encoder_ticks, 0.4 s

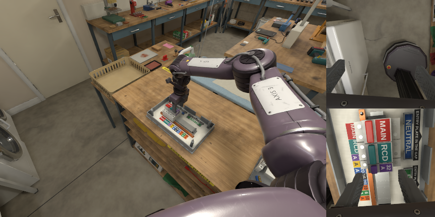R joints 91 31 -120 57 -64 16 -85, 602 -296 986, 0 0 -100, 43 -90 0, 54. L joints 5 128 -8 117 -69 32 132, 368 431 1220, 0 0 -100, 22 -98 0, 110. Torso joints 886. Base. Head -21 49. Camera 130 -26 1594, 61 -23 -75, -35 -94 0
3083,2395,678,2701,1315,2234,1079,54,2100,3501,1962,3381,1262,2413,3547,110,886,0,0,2048,1814,2602

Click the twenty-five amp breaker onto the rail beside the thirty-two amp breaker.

3079,2393,675,2687,1318,2242,1070,54,2089,3505,1977,3384,1262,2414,3558,110,886,8,-13,1999,1814,2602
